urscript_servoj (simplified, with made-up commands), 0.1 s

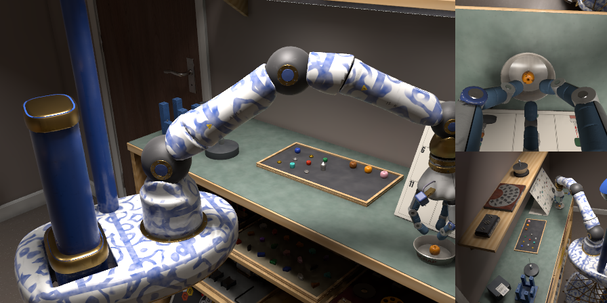R joints 32 48 -8 66 6 66 -119, 536 -342 66, 0 0 -100, 18 98 0, 26, tips 0 -20 146, 18 10 147, -19 10 146. Torso joints 553. Base. Camera -231 -987 694, 37 83 -42, 90 -43 -5
servoj([0.5498, 0.8349, -0.1337, 1.1495, 0.1082, 1.1592, -2.0737])
rq_move(209)
set_thumb([0.000, -0.020, 0.146])
set_index([0.018, 0.010, 0.147])
set_middle([-0.019, 0.010, 0.146])
set_torso([0.553])
set_base([0.000, 0.000, 0.0000])

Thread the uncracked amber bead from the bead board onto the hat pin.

servoj([0.4991, 0.7148, -0.1402, 1.2822, 0.0991, 1.1516, -2.0062])
rq_move(207)
set_thumb([0.000, -0.022, 0.146])
set_middle([-0.018, 0.010, 0.147])
